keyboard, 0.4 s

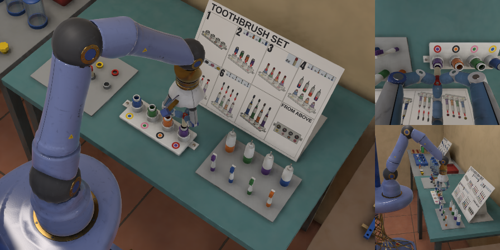R 39 1227 876, -1 100 0, -41 0 91, 9, tips 0 -13 131, 11 6 132, -10 6 132. Base. Camera 2186, 3 82 57, 100 -4 0

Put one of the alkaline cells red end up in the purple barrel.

> f20 x9
